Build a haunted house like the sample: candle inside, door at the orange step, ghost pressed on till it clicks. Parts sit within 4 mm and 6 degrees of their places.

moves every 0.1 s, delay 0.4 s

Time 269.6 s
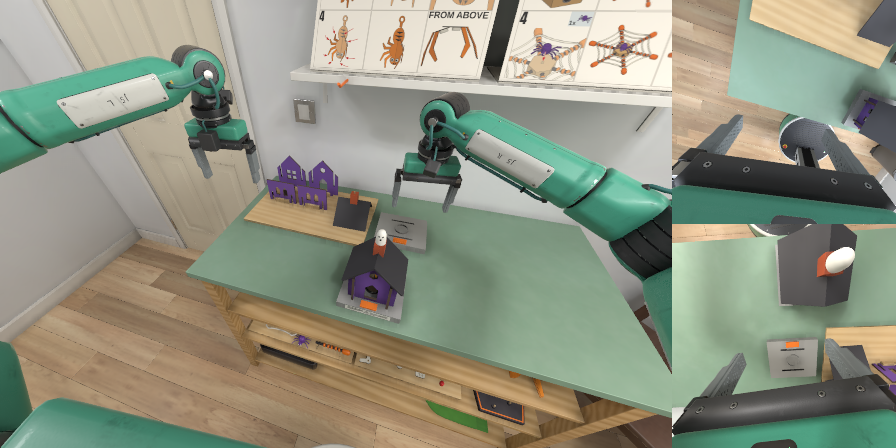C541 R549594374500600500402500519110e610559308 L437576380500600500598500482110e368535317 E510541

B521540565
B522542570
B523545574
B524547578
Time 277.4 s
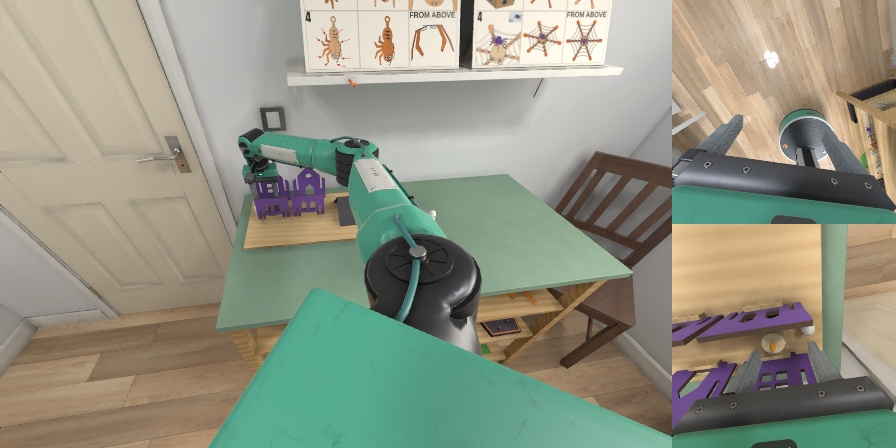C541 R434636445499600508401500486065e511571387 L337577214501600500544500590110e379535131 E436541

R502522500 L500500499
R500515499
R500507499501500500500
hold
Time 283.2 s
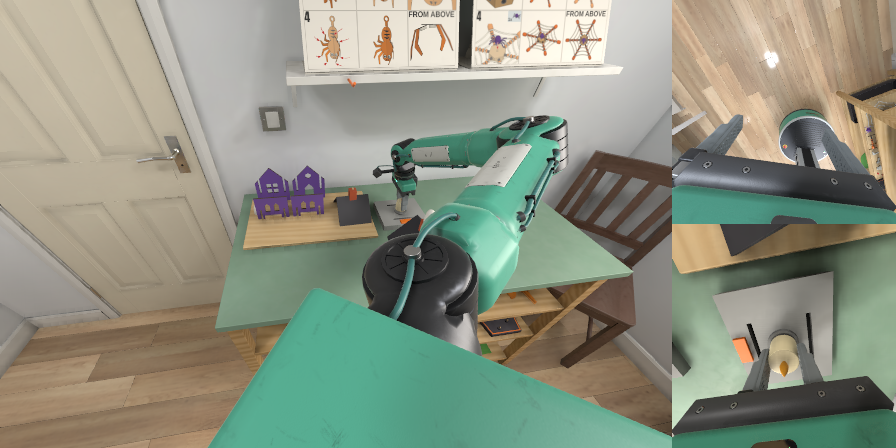C541 R561643439512599502487500599036e588550361 L336577214501600500544500590110e378535132 E436541

hold
R500498498500500500519
hold
hold
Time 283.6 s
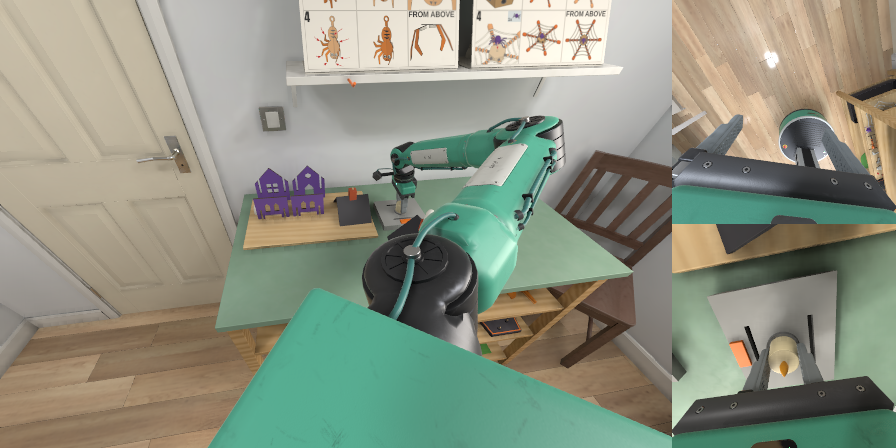C541 R561645439512599502487500599036e588550361 L336577214500600500544500590110e378535132 E436541

hold
hold
hold
R500489499
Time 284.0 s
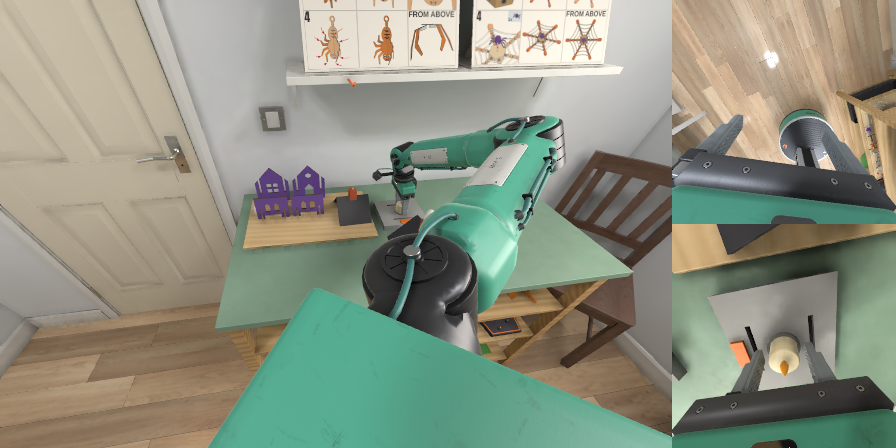C541 R561645439512599502487500599055e588550361 L336577214501600500544500590110e378535132 E436541

R500479499
R500474499e506498494
R497475499e505500495
R485478499500500502500
R473482499499500504500
R459482500498500507500
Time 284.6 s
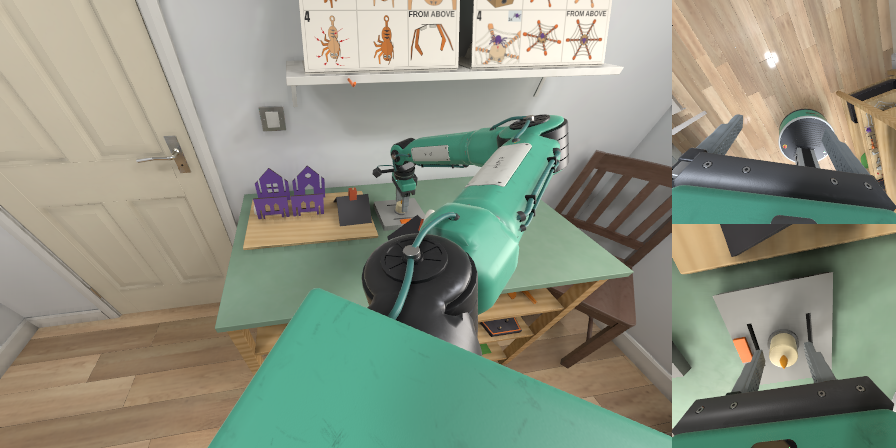C541 R561640439512599502487500599055e589549360 L336577214501600500544500590110e378535132 E436541

R451480502498500508500
R448479502499500508500
R448479502499500509475e485511514
R447481501498500509500
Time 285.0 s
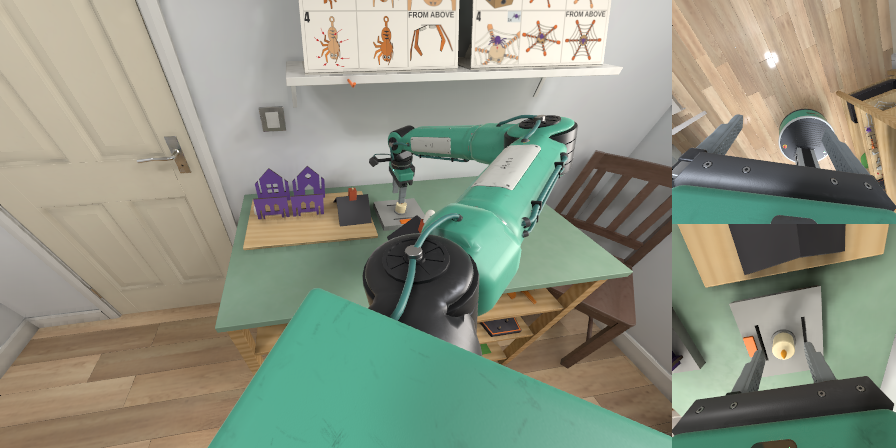C541 R552630439508600501487500599055e589549361 L336577214500600500544500590110e378535132 E436541

R446484501498501509500
R444488499498501509500
R443491497499500509500
R443494496499500509500
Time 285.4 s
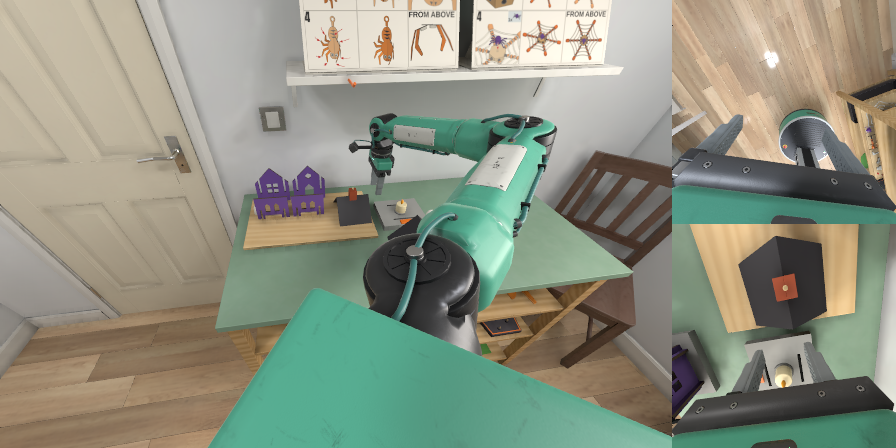C541 R529621441495600499487501599034e582553367 L336577214501600500544500590110e378535132 E436541

R444496498498500509500
R445499501498500509500
R445500504499500508500
R446501508499500507500
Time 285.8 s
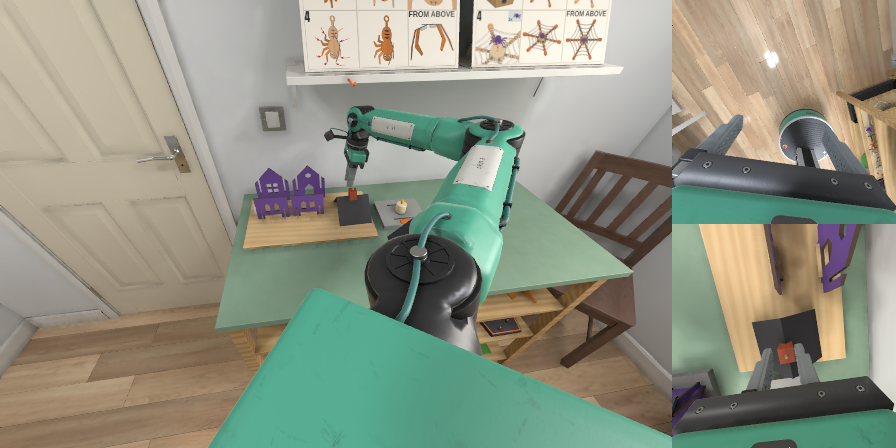C541 R504617441482598496487502599030e573555373 L336577214501600500544500590110e378535132 E436541

R445501513499500507500
R448499517500500506500e453508516
R449495520500501506500e449506513
R453489521501501505500e449504510
